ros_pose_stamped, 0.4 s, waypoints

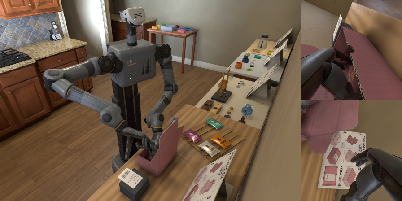R 600 -309 299, 60 -22 -77, 35 94 0, 96, tips 17 -13 122, 29 106 123, 6 107 125, -13 40 67. L 467 -98 41, 45 15 -88, -40 91 -6, 47, tips 16 -4 124, 27 -89 125, 6 -45 63, -13 -42 57. Base. Camera 1124 -607 971, -69 48 -54, 58 82 -2
right_pose: {position: {x: 0.5998, y: -0.3086, z: 0.2993}, orientation: {x: 0.165, y: 0.925, z: -0.061, w: 0.336}}
right_gripper: {position: 0.0960}
right_thumb: {thumb_x: 0.0169, thumb_y: -0.0129, thumb_z: 0.1219}
right_index: {index_x: 0.0291, index_y: 0.1060, index_z: 0.1235}
right_middle: {middle_x: 0.0056, middle_y: 0.1070, middle_z: 0.1246}
right_ring: {ring_x: -0.0131, ring_y: 0.0401, ring_z: 0.0666}
left_pose: {position: {x: 0.4665, y: -0.0983, z: 0.0414}, orientation: {x: -0.207, y: 0.947, z: 0.024, w: 0.243}}
left_gripper: {position: 0.0466}
left_thumb: {thumb_x: 0.0155, thumb_y: -0.0036, thumb_z: 0.1239}
left_index: {index_x: 0.0274, index_y: -0.0887, index_z: 0.1251}
left_middle: {middle_x: 0.0056, middle_y: -0.0447, middle_z: 0.0631}
left_ring: {ring_x: -0.0134, ring_y: -0.0416, ring_z: 0.0567}
base: {forward: 0.0000, left: 0.0000, turn_left: 0.000}

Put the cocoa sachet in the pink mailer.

right_pose: {position: {x: 0.5996, y: -0.3085, z: 0.2995}, orientation: {x: 0.166, y: 0.925, z: -0.061, w: 0.337}}
right_thumb: {thumb_x: 0.0168, thumb_y: -0.0127, thumb_z: 0.1219}
right_index: {index_x: 0.0291, index_y: 0.1059, index_z: 0.1235}
right_ring: {ring_x: -0.0130, ring_y: 0.0401, ring_z: 0.0664}
left_pose: {position: {x: 0.4667, y: -0.0989, z: 0.0695}, orientation: {x: -0.207, y: 0.947, z: 0.023, w: 0.243}}
left_gripper: {position: 0.0622}
left_thumb: {thumb_x: 0.0165, thumb_y: 0.0083, thumb_z: 0.1234}
left_index: {index_x: 0.0285, index_y: -0.1001, index_z: 0.1246}
left_middle: {middle_x: 0.0056, middle_y: -0.0442, middle_z: 0.0702}
left_ring: {ring_x: -0.0134, ring_y: -0.0406, ring_z: 0.0628}
